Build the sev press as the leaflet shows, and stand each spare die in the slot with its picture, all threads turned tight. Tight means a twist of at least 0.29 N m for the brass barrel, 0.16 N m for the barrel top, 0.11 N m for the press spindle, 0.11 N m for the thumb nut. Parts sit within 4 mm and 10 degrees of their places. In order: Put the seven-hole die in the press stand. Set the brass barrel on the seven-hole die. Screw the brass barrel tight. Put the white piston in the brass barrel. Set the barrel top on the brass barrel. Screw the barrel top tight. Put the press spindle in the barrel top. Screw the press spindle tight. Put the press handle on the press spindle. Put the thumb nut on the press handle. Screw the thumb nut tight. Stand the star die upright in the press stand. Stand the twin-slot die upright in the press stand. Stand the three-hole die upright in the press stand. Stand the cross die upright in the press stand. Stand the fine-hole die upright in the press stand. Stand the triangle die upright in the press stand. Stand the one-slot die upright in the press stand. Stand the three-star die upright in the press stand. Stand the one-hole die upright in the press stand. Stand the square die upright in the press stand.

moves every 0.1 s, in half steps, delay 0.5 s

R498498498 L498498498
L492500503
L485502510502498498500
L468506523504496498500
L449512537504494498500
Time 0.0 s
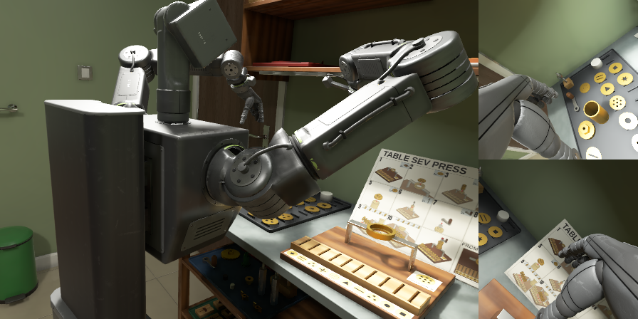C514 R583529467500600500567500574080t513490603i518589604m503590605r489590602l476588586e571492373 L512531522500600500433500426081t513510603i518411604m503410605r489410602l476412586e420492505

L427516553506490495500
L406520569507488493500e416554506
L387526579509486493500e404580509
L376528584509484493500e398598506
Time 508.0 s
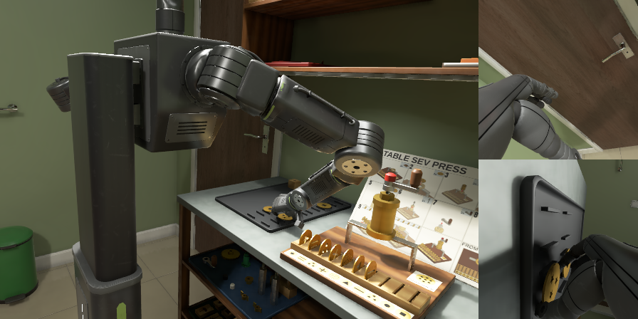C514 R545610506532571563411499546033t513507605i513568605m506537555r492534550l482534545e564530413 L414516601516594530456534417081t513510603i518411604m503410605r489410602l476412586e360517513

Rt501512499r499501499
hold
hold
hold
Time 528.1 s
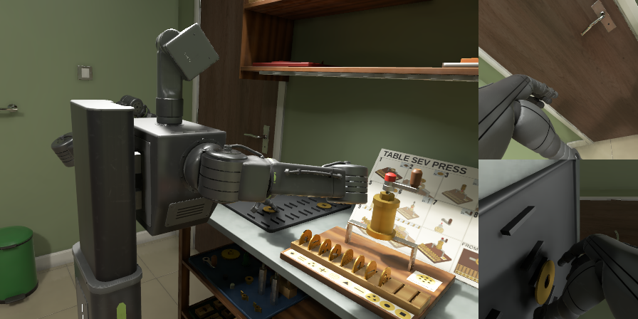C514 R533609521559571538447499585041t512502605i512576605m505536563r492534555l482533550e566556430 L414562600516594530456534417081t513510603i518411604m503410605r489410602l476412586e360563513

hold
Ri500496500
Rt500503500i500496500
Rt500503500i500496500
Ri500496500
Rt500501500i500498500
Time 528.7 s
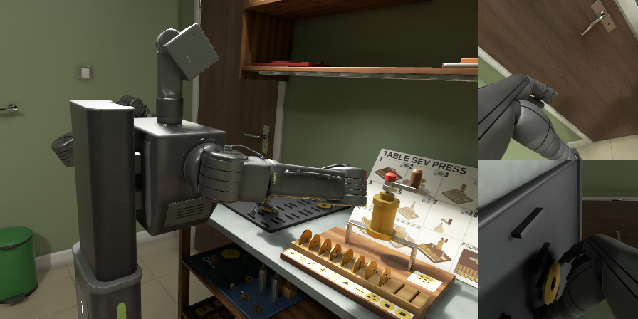C514 R533610521559571538447499585040t512503605i512575605m505536563r492534555l482533550e566557430 L414562600516594530456534417081t513510603i518411604m503410605r489410602l476412586e360563513

Rt501504500i501496500m500500498r500500498l500500498
Rm500500497
Rt500505500i500495500r500500497l500500498
Rm500500497l500500498
Ri500495500r500500498
Rt500505500m500500498r500501498l500500498
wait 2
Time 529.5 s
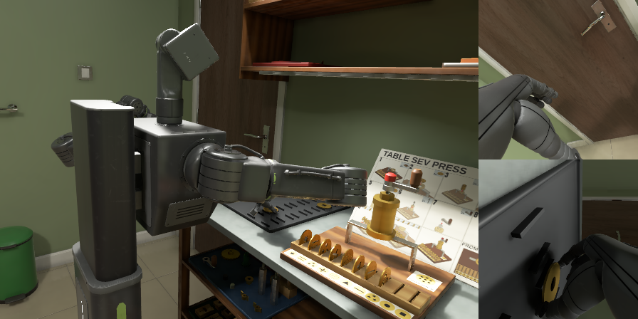C514 R533610521559571538447499585033t513507605i513570605m506536560r492534554l482533548e566557430 L414562600516594530456534417081t513510603i518411604m503410605r489410602l476412586e360563513

R500496498t500510499i501491499m500501498r500501499l500501499
R500492498t500512499i501489499m500500498r500501498e500488504
R500482498i501488499m500500497l500501498
R500474496t501512499r500501498
R500470496i501488499r500501498
R500474496m500501499
R500482498
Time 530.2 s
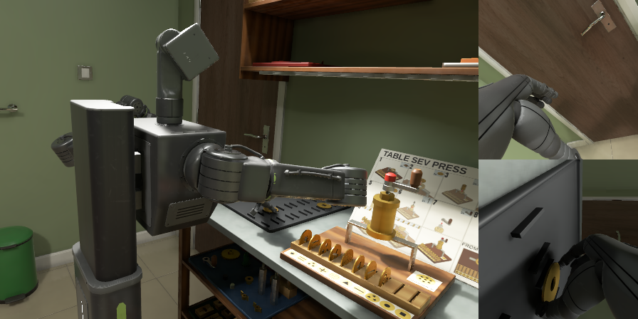C514 R533610521559571538447499585033t513508605i513569605m506537556r492535550l482534545e566557430 L414562600516594530456534417081t513510603i518411604m503410605r489410602l476412586e360563513

hold
R500496498
hold
hold
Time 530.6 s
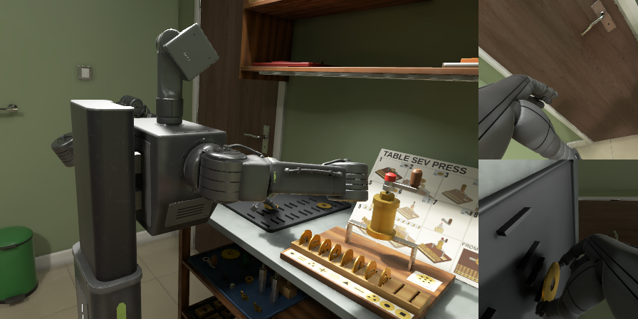C514 R533606521559571538447499584032t513508605i513569605m506537554r492536548l482535544e566554430 L414562600516594530456534417081t513510603i518411604m503410605r489410602l476412586e360563513

R501490488498502502500
R499480474497508506500
R499460452496516517500
R499444430492522525500
R501424407489530533500e518446434 Le500500500
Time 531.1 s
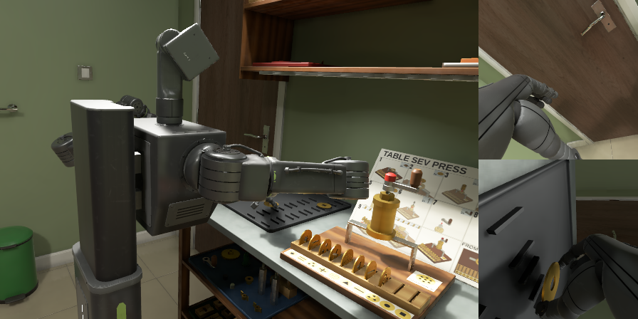C514 R533605521559571538447499585033t513508605i513569605m506538553r492536547l482535543e567552430 L414562600516594530456534417081t513510603i518411604m503410605r489410602l476412586e360563513

R501414389486536538500e516434420
R502406379484540542500
R506408373484542544500
R516420370486542546500
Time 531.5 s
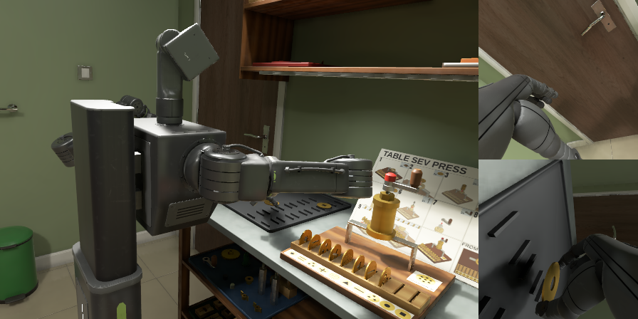C514 R533601517557575534451498587033t513508605i513569605m506538553r492536547l482535543e567550428 L414562601516594530456534417081t513510603i518411604m503410605r489410602l476412586e360563513

R529436367489542547500
R547456363490540547500e475492326
R563472361495540549500e453510310
R571484359499542548500e430526300
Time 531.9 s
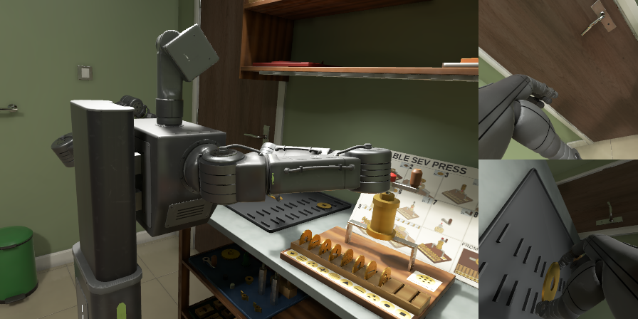C514 R533588499545588518470496595033t513508605i513569605m506538553r492536547l482535543e570541415 L414562600516594530456534417081t513510603i518411604m503410605r489410602l476412586e360564514

R572492354503542548500e405540302
R572496352505542548500
R574498352509542547500
R576498352511544547500
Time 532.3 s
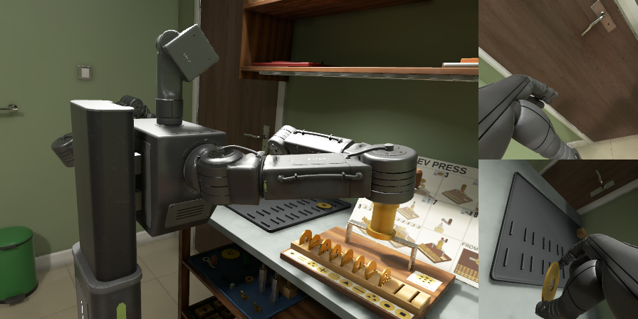C514 R538578477522597504494497600033t513508605i513569605m506538553r492536547l482535543e570536391 L414561600516594530456534417081t513510603i518411604m503410605r489410602l476412586e360564514

R578500352514544545500e361536393
R582502355516542545500e375532418
R587506361520542542500e396528442
R598512372522542542500e428518465
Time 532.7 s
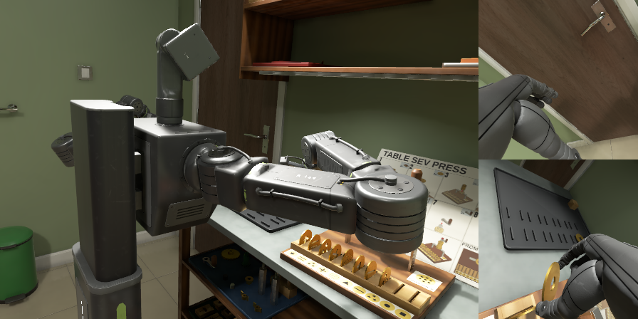C514 R549577453496600503518497598033t513508605i513569605m506538553r492536547l482535543e556541358 L414561600516594530456534417081t513510603i518411604m503410605r489410602l476412586e360563514

R609522383524542540500e456514480
R619530396526542538500e487510495
R622538410526540536500e511506505
R609550427523536530500e525502512
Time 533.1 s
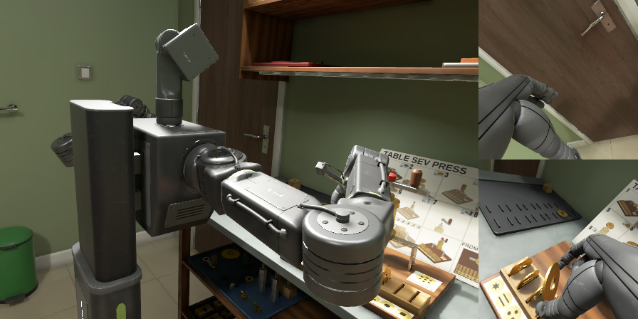C514 R562577430472595516542498591033t513508605i513569605m506538553r492536547l482535543e534547338 L414561600516594530456534417081t513510603i518411604m503410605r489410602l476412586e360563514

R591558443518528522500e532502515
R562564460511520515500e527502513
R538562476505512508500e519504510
R517552488
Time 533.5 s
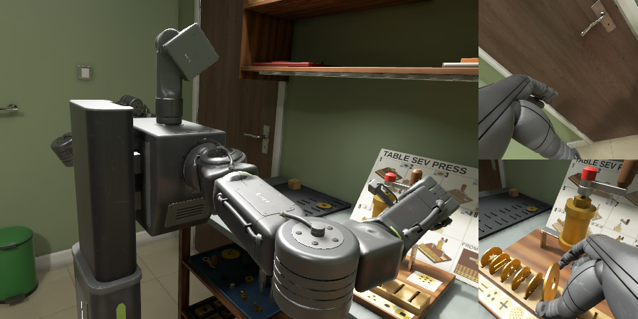C514 R579580412457582537563498578033t513508605i513569605m506538553r492536547l482535543e524550333 L414561600516594530456534417081t513510603i518411604m503410605r489410602l476412586e360563514

R506538495500504500500
hold
R500510498
hold
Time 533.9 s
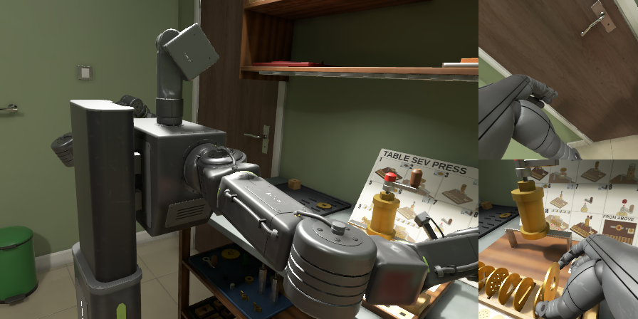C514 R593589403453571552574500567033t513508605i513569605m506538553r492536547l482535543e529551335 L414561600516594530456534417081t513510603i518411604m503410605r489410602l476412586e360563514

hold
R500498500
hold
hold
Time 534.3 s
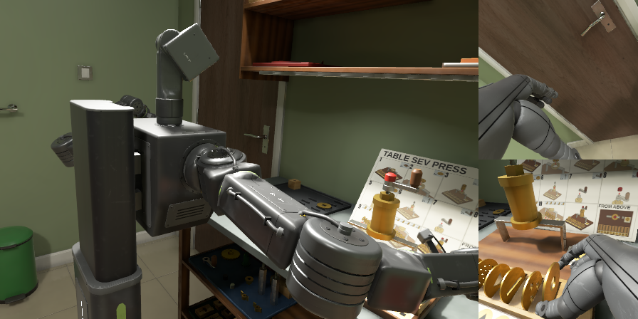C514 R594595402454571553575500566033t513508605i513569605m506538553r492536547l482535543e531551336 L414561600516594530456534417081t513510603i518411604m503410605r489410602l476412586e360563514

hold
R498500502
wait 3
R500502502
R498506502
R498510502
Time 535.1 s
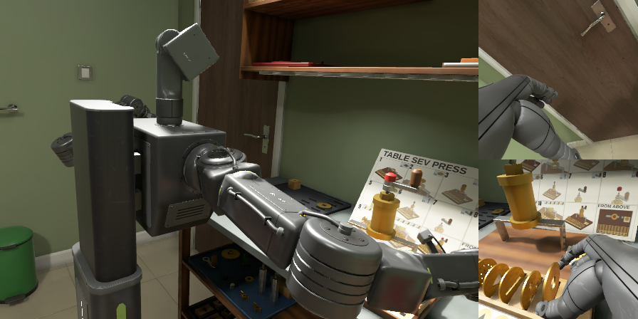C514 R594595402454571553575500566033t513508605i513569605m506538553r492536547l482535543e531551336 L414561600516594530456534417081t513510603i518411604m503410605r489410602l476412586e360563514

R498514500
R500520500
R500524500
R500524500
R498520500
